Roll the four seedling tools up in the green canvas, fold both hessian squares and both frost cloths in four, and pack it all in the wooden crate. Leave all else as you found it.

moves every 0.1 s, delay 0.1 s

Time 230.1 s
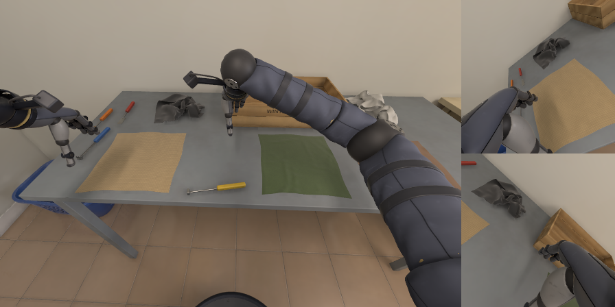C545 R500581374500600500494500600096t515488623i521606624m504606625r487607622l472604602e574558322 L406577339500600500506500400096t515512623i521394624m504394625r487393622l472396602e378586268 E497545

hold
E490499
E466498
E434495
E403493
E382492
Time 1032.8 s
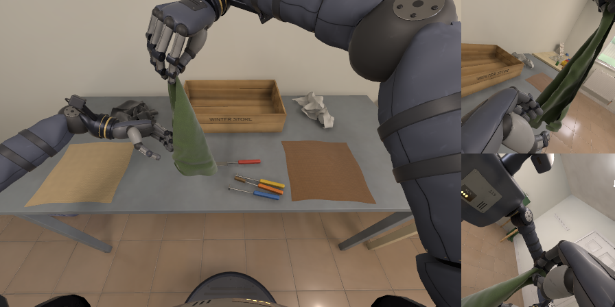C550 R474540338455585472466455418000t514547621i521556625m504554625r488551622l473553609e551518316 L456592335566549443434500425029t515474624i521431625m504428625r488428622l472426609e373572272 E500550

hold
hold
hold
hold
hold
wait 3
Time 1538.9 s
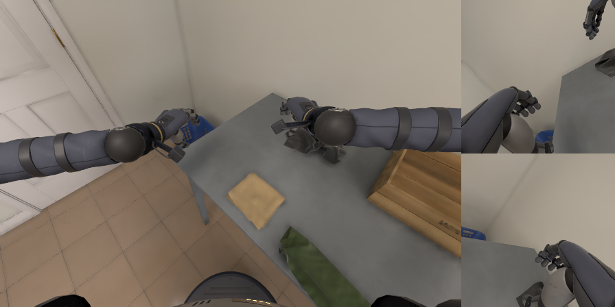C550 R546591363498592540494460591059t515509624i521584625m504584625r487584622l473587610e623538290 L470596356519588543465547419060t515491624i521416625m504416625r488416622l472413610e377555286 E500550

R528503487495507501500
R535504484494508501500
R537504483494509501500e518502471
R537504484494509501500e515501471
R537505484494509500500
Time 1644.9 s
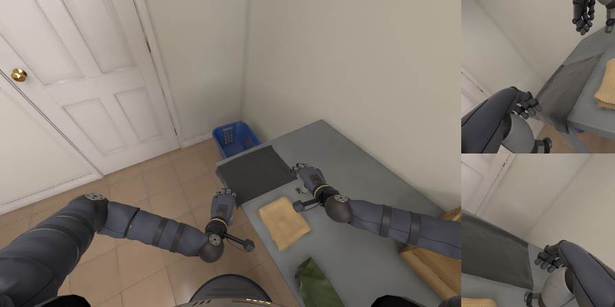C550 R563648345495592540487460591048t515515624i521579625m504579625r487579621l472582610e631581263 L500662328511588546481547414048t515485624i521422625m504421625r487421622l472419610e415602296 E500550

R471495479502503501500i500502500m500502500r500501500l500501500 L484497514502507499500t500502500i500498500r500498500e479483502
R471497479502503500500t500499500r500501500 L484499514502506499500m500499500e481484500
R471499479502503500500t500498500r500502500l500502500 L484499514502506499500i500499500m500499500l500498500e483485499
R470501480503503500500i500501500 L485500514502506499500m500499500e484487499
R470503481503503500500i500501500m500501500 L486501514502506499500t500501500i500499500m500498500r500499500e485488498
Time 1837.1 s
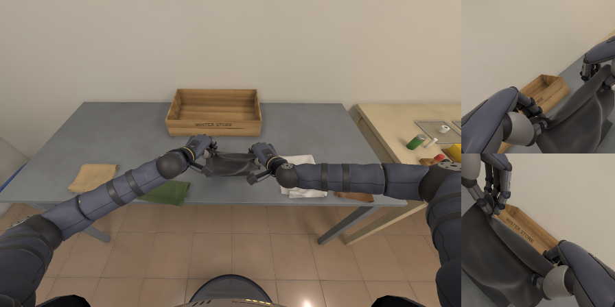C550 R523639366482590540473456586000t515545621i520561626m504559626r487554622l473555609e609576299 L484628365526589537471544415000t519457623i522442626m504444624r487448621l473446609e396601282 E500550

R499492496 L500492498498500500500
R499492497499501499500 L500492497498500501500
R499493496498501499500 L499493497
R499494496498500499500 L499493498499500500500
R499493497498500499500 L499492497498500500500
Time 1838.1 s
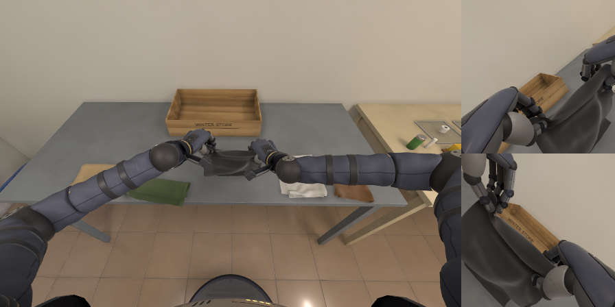C550 R522631362486593535472463588000t515545621i520561626m504559626r487554622l473555609e610569301 L483621362525592531470538412000t519457623i522442626m504444624r487448621l473446609e394596285 E500550

R500498499 L499498499
L500499499
hold
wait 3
E500508
E500528
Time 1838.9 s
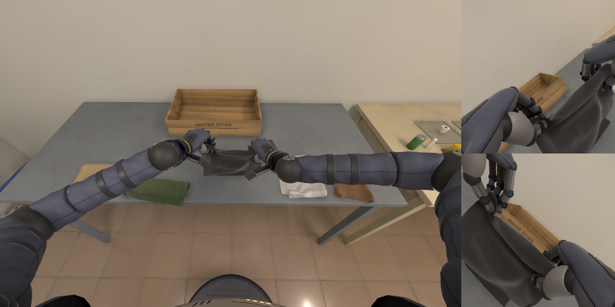C550 R522631362486593535472463588000t515545621i520561626m504559626r487554622l473555609e610569301 L483620362525592531470537412000t519457623i522442626m504444624r487448621l473446609e394596285 E500550

E500549
E500556
E500542
hold
hold
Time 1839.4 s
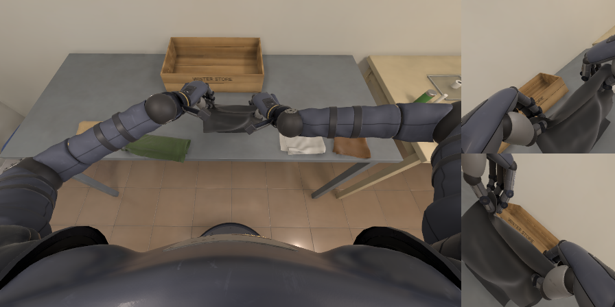C563 R522628365485593535472463588000t515545621i520561626m504559626r487554622l473555609e610566305 L483617366525592531470537412000t519457623i522442626m504444624r487448621l473446609e394593289 E500563

hold
hold
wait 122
R500500496 L500500497
R500500493499500500500 L500500493499500500500
R500500489498500500500 L500500489498500501500
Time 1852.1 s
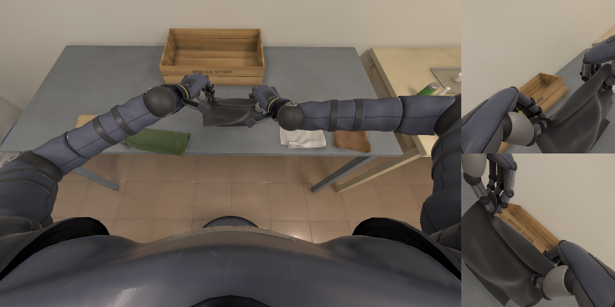C564 R522628365486593535472463588000t516545621i520561626m504559626r487554622l473555609e610566305 L483617366525592531470537412000t519457623i522442626m504444624r487448621l473446609e394593288 E500564

R500499487498500499500 L500500486498500501500
R500500486498500499500 L500500486498500501500
R499500487498500499500 L500500487498500501500
R499501487 L500500487498500500500
R500501487498500499500 L500501487498500500500
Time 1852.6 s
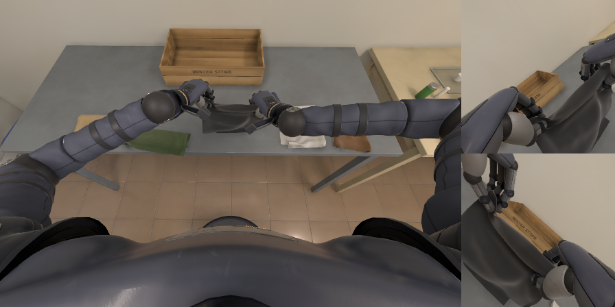C564 R522628358487594531471466590000t516545621i520561626m504559626r487554622l473555609e611566304 L483617359524593527470534411000t519457623i522442626m504444624r487448621l473446609e392593287 E500564

R500500487e501497500 L500501486498500501500
R500500487498500500500 L500501487498500501500
R500501487498500500500 L500501488
R500501488498500499500 L500501488498500501500
R499501489498500499500 L500501488
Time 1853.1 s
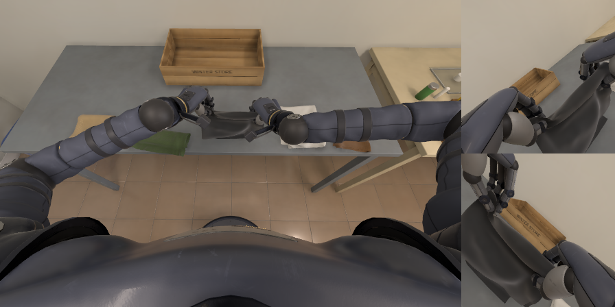C564 R522628350487595528471470591000t515545621i520561626m504559626r487554622l473555609e612566303 L483618351523594524470531410000t519457623i522442626m504444624r487448621l473446609e391593284 E500564

R499501489 L500501488498500500500
R499502488498500500500 L500501488498500500500e497498498
R500502489 L500501489499500501500e497498499
R500502489499500499500 L500501490499500501500
R500501489498500499500 L500502490498500501500
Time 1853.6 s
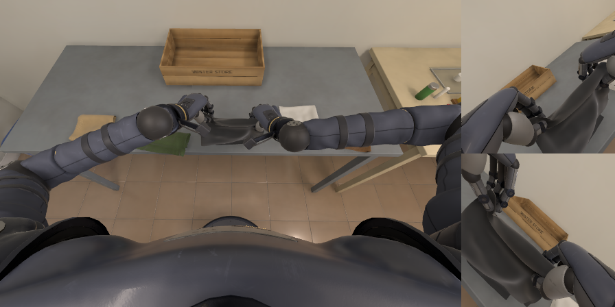C564 R522629345488596525471472592000t515545621i520561626m504559626r487554622l473555609e613567302 L483619345522595522469528409000t519457623i522442626m504444624r487448621l473446609e390593283 E500564

R500501490 L500502490
R500502491499500500500 L500502490499500500500
R500502491499500500500e499499501 L500502490498500500500
R500502491499500499500 L500502491
R499502492499500499500 L500502492499500501500
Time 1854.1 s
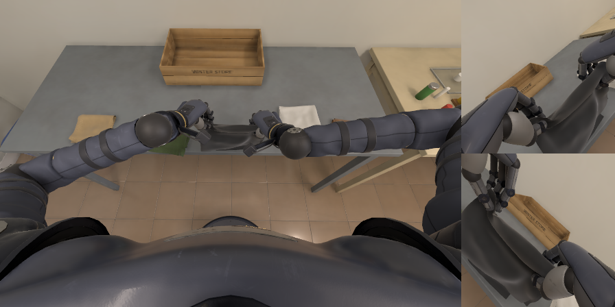C564 R522630339489597523471475592000t515545622i520561626m504559626r487554622l473555609e613567302 L483619339521596519469525408000t519457623i522442626m504444624r487448621l473446609e389594281 E500564

R499502492498500500500 L500502492499500501500
R500502493 L501502492
R500502493499500500500 L500503493499500500500
R500503493499500499500 L500503494
R500503493 L500502494499501501500
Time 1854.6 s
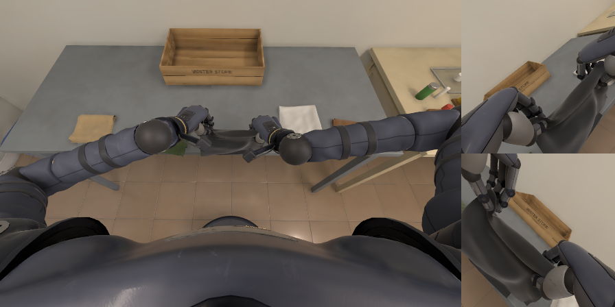C564 R522631335490597521471477593000t515545622i520561626m504559626r487554622l473555609e613568302 L483621335521596517469523408000t519457623i522442626m504444624r487448621l473446609e389594280 E500564

R500503494 L500502494
R500503495499500500500 L500502495499500500500
R500502496 L500503496
R500502496 L500503497
R500503496 L500503497
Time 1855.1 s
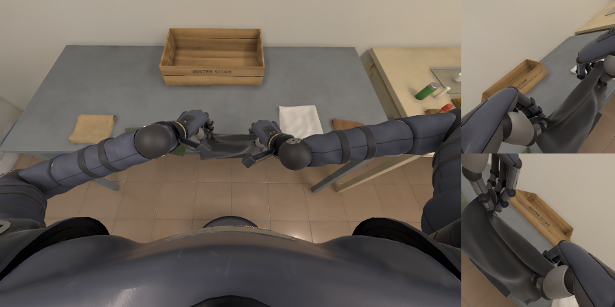C564 R522633332490598519471479593000t515545622i520561626m504559626r487554622l473555609e612570301 L483622332520597516469522408000t519457623i522442626m504444624r487448621l473446609e388595278 E500564

R500503497 L500503497499500500500
R500503498 L500503498
R500503498499500500500 L500503499
R500504499 L500503499
R500504500 L500503499
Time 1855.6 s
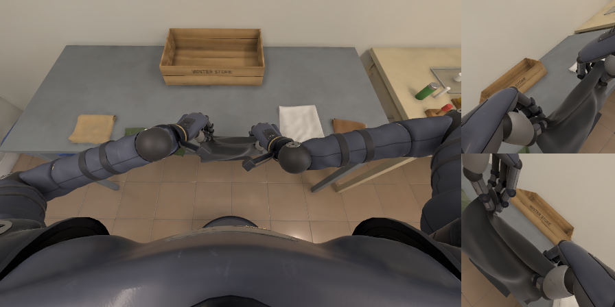C564 R522635330490598518471480593000t515545622i520561626m504559626r487554622l473555609e612571301 L483624331520597515469521407000t519457623i522442626m504444624r487448621l473446609e388596277 E500564

R500504500 L500504500
R500505499 L500505500
R500506499 L500506499
R500507499 L500507500
R500508500e497502501 L500508500
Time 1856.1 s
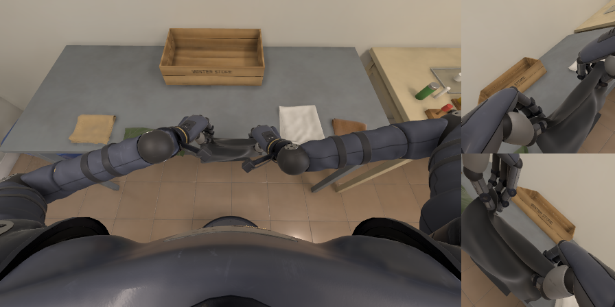C564 R522638330490598518471480593000t515545622i520561626m504559626r487554622l473555609e612573300 L483627330520597515469521407000t519457623i522442626m504444624r487448621l473446609e388597276 E500564

R500509500 L500509500
R500509500 L500509500
R500510499 L500509500
R500510499 L500509499
R500510500 L500510500
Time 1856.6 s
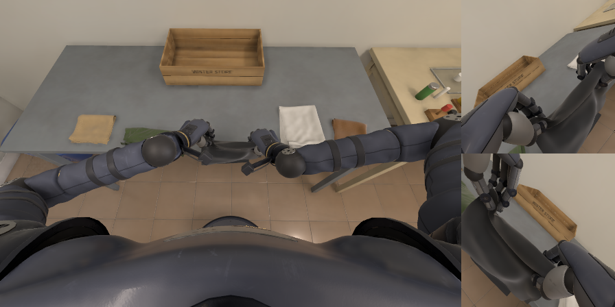C564 R522643330490598518471480593000t515545622i520561626m504559626r487554622l473555609e611575300 L483632330520597515469521407000t519457623i522442626m504444624r487448621l473446609e388598274 E500564

R500510500 L500510500e500501499
R500510499 L500510500e500500499
R500509499 L499509500
R500509500 L500509500
R500509500 L500509499
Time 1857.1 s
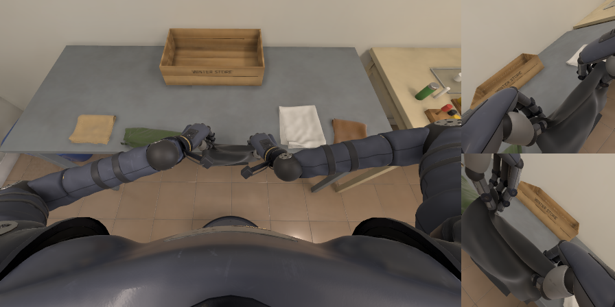C564 R522648329490598518471480593000t515545622i520561626m504559626r487554622l473555609e610578299 L483637330520597515469521407000t519457623i522442626m504444624r487448621l473446609e389599273 E500564

R500509500 L500509500
R501508500e498502501 L500508500
R501507500 L500508500
R500506500 L500507500
R500505499 L500506500
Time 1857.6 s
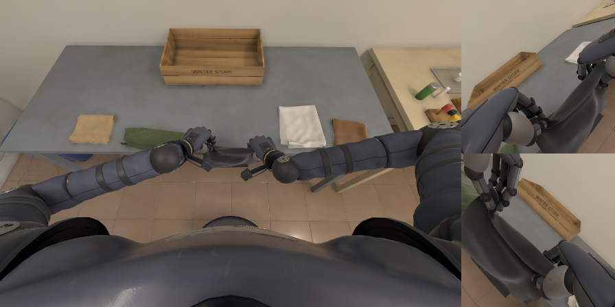C564 R522653330490598518471480593000t515545622i520561626m504559626r487554622l473555609e609580299 L483643331520597515469521407000t519457623i522442626m504444624r487448621l473446609e389601271 E500564

R500504499 L500505500
R500504500 L500504500
R500503501 L500503500
R500502501 L500503501
R500501501 L500503502
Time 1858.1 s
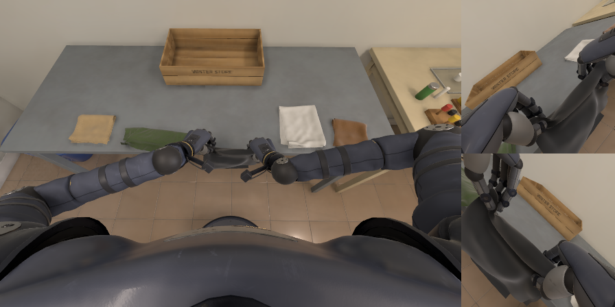C564 R522655330490598518471480593000t515545622i520561626m504559626r487554622l473555609e609581299 L483645331520597515469521407000t519457623i522442626m504444624r487448621l473446609e390601270 E500564

R500501502 L500503502
R500502503501500500500 L500502503501500501500
R500502503 L500502504
R500501503 L500502506
R500501504 L500502506
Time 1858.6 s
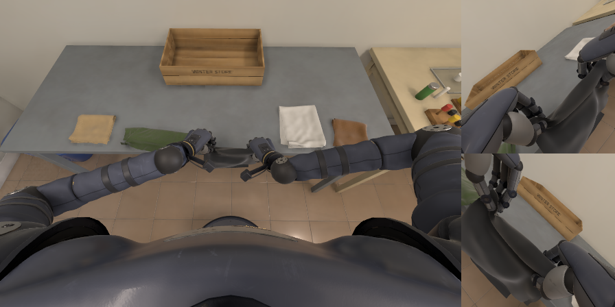C564 R522656331490598519471479593000t515545622i520561626m504559626r487554622l473555609e608582299 L483647333519597515468521407000t519457623i522442626m504444624r487448621l473446609e391602271 E500564

R500501505 L500502506
R500501505 L500502507
R500501505 L500502508501500500500
R500501506501500500500 L500502508
R500501506 L500502508
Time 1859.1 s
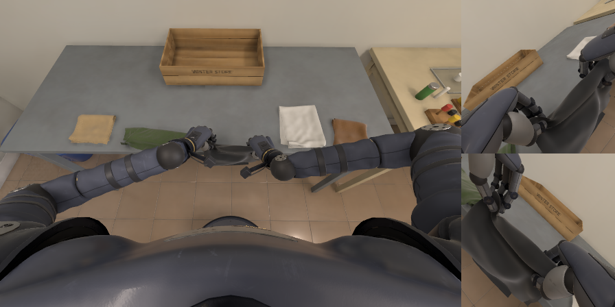C564 R522657334490598519471479593000t516545622i520561626m504559626r487554622l473555609e608582300 L483648337519597516468522408000t519457623i522442626m504444624r487448621l473446609e392602273 E500564

R500501506 L500502508501499500500
R501501506e498497503 L501501509
R501501506e498497503 L501501509
R500501507501500500500e499499502 L500501510501500501500
R500501507e499499502 L500502510
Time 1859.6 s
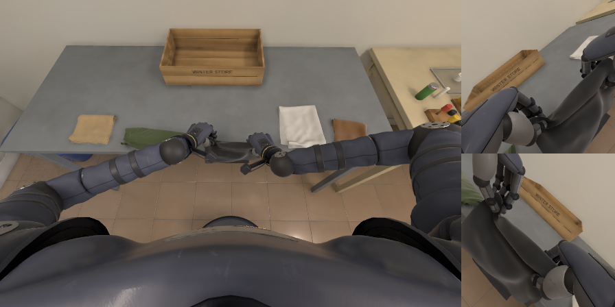C564 R522658337490597520471478593000t516545622i520561626m504559626r487554622l473555609e607581301 L483649341519597517469523408000t519457623i522442626m504444624r487448621l473446609e393603274 E500564

R500501507 L500502509
R500500506 L500501508
R500500504 L500501506
L500500502
hold
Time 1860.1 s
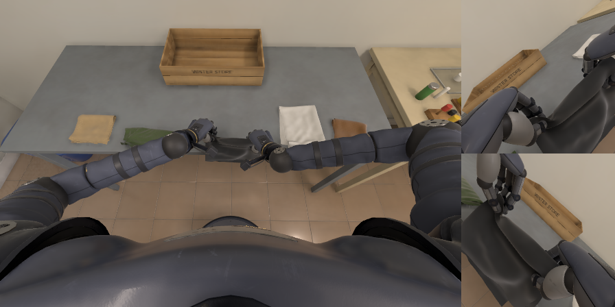C564 R522658340490597521470477593000t516545622i520561626m504559626r487554622l473555609e606581301 L483650346518597518469523408000t519457623i522442626m504444624r487448621l473446609e395603277 E500564

hold
hold
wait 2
R500500503 L500500504e500497505
R500500506501500501500 L500501508
R500500507 L500502510501500501500
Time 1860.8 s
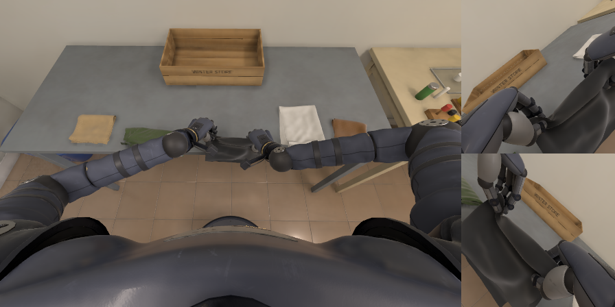C564 R522658342490597521471477593000t516545622i520561626m504559626r487554622l473555609e606581302 L483650347518597518469523408000t519457623i522442626m504444624r487448621l473446609e395602278 E500564

R501501507 L500502510
R501501507 L500502510
R500501507 L500502509
R500501506 L500502508
R500501506 L500502509
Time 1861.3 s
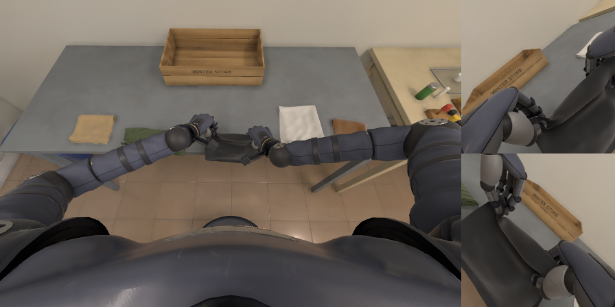C564 R522659346489597522471476593000t516545622i520561626m504559626r487554622l473555609e606581302 L483651353518597519469524408000t519457623i522442626m504444624r487448621l473446609e397602281 E500564

R500501507 L500501509
R500501506 L500502508
R500501505 L500502507
R501501506 L500502507
R501501506 L500502507
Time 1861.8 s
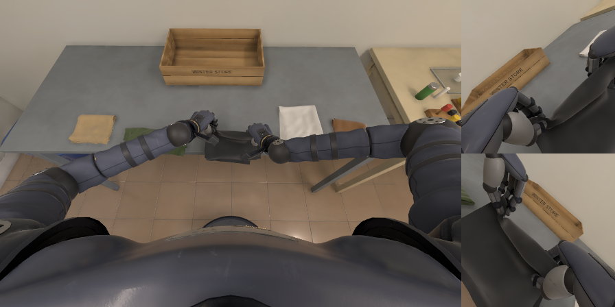C564 R522660349490597522471476593000t516545622i520561626m504559626r487554622l473555609e605581303 L483652357518597519469524408000t519457623i522442626m504444624r487448621l473446609e399602283 E500564

R500501505e497497504 L500503508
R500501506 L500503508
R500501506 L500503507
R500501506 L500503507
R500501506 L500503507
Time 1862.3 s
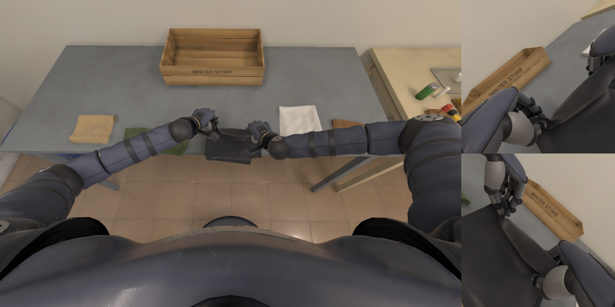C564 R522661352489597522471476593000t516545622i520561626m504559626r487554622l473555609e603580304 L483654362518597519469524408000t519457623i522442626m504444624r487448621l473446609e400602285 E500564

R501501506 L500503507
R501501506 L500502508
R500501506 L500502508500499501500
R500501506499500500500 L500503507
R500501506 L500503507
